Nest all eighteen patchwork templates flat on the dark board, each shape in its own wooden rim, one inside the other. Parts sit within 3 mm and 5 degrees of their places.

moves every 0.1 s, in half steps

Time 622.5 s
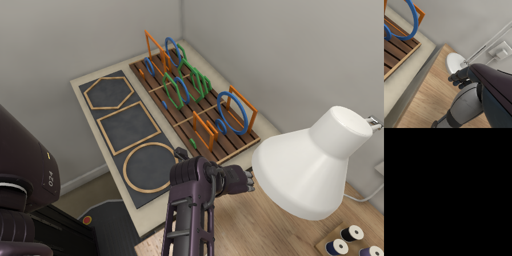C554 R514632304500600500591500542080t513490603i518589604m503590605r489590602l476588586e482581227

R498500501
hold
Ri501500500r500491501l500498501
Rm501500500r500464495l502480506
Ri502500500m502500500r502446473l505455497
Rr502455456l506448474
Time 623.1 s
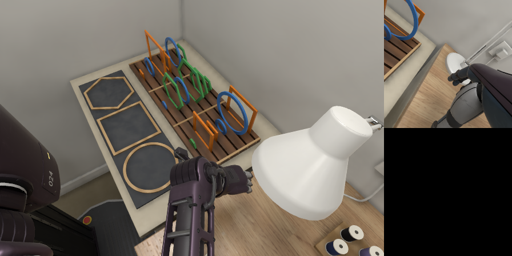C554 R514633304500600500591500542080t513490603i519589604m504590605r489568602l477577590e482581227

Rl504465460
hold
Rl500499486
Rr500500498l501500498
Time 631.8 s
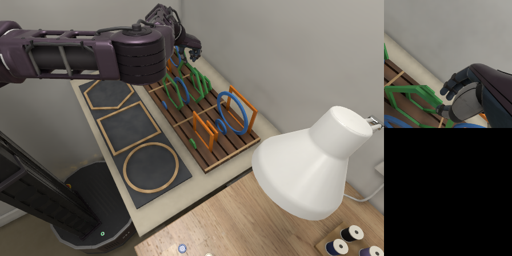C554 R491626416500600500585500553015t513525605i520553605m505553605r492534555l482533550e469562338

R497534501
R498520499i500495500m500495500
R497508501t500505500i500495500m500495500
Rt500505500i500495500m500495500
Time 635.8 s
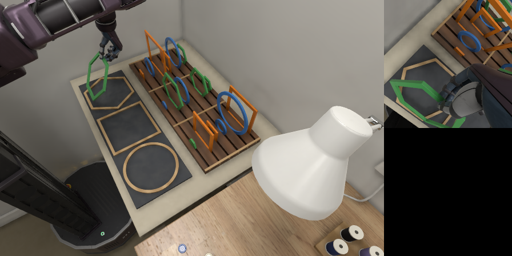C554 R412631426440571463561570537002t513531604i520546605m505546605r492535547l482535542e458550383

R493528502
R496508499
hold
Rt500513496m500495498r499501499
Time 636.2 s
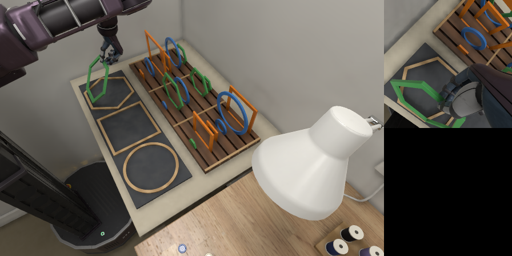C554 R412633426439571463560571537002t513531604i520546605m505546605r492535547l482535542e458553384

R497500501
R497512501502496501500
R496524499504494501500
R496528499503496503500
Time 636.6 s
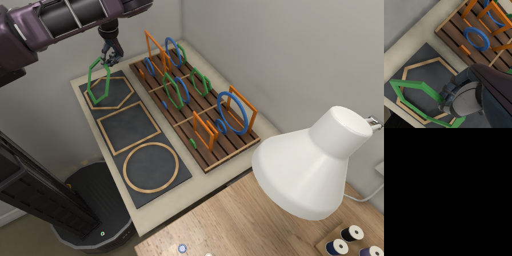C554 R412635426440571463559571539002t512532605i520546605m505546605r491536547l481535542e458555384

R500526500
R513532510
R527544519
R532554523
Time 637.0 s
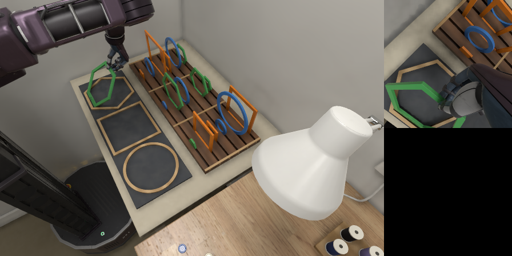C554 R415644428439570463558571539002t512532605i520546605m505546605r491536547l481535542e459561384

R531558521e494536510
R524556516
R516552513
R512550509
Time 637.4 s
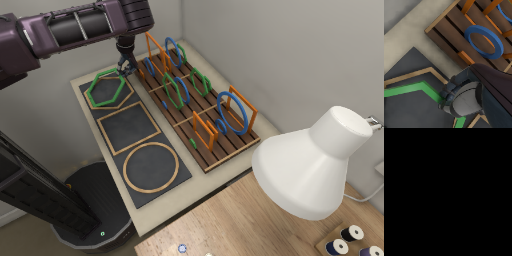C554 R420655431439570463558572539002t512533604i520548606m505547606r491536547l481535542e457568386

R508548507t501508497i499494498m500494497
R503540503t500502499i500498499m500498499
R501532503503500497500t500498501i500500499m500500499
R498522499505500493500t500496500i499502499m499502499
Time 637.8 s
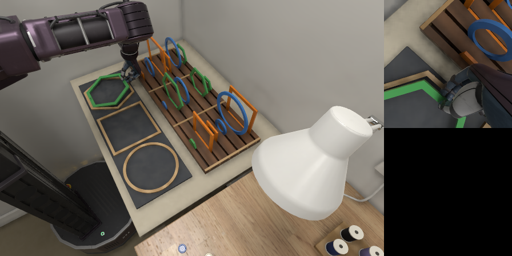C554 R422663432440571463558571540005t512532605i520550606m506549606r491536547l481535542e456575387

R496512499507500488500t500494500i500503499m499504499
R496506500512502479500t500493500i499505500m500505499r500499503l500499503e501496496
R497504501518502470500t500494500i500504500e504502491
R499504502522502466500t500497500i500502500m500501500r500498506l501498505e504506489
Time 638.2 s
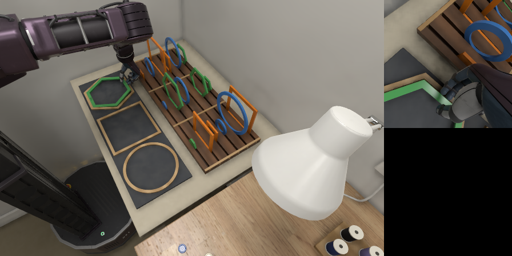C554 R422664432449580469567560544016t512526605i520555605m505554605r491535549l481534544e456575387

R499502502523500468500i500499500r500499503l501499502
R497500501516500476500t500501500i500498500m500499500
R494500500509500488500r500500502l500500501
R489500496
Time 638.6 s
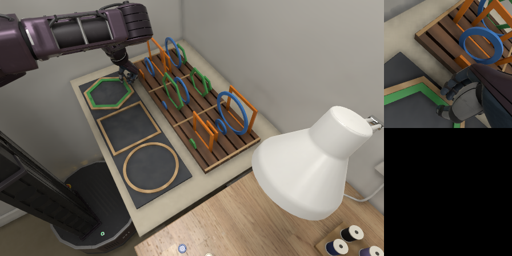C554 R422665433462590479575543550016t512525604i520553605m505554605r491534552l482533547e456576387

R488500493501500498500
Rr500500502l500500501
R494500498l501500501
Rl501500501
Rr500500501l501500501
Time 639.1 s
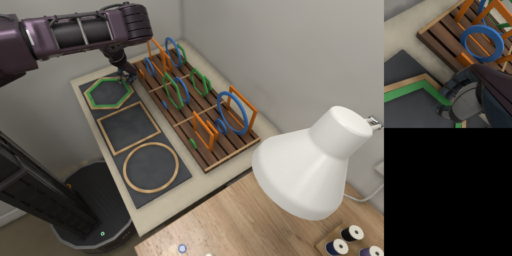C554 R421665432463591479576542550015t512525604i520553605m505554605r491534555l482533549e456576387

Rl500500501
R503484503501500496500l500500501
R513458510503502493500
R525428518508502486500
R537408527511502483500e510428495
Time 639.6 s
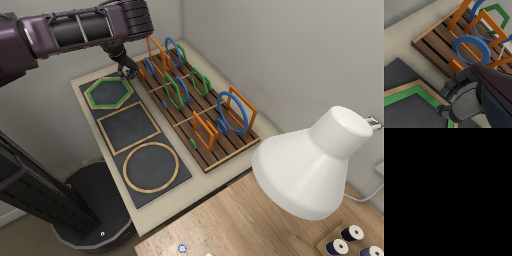C554 R424658434467593482578537550015t512525604i520553605m505554605r491534555l482533550e457571386

R546400535512500479500
R553400540511502478500
R558404544511502478500
R563408548511502478500
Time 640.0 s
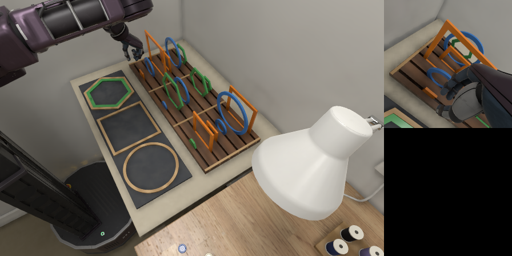C554 R434641440479597489582524552015t512525604i520553605m505554605r491534555l482533550e458557385

R567414550511500478500e495446496
R569422555512500479500e491452501
R566442551512502479500
R554472543509502482500
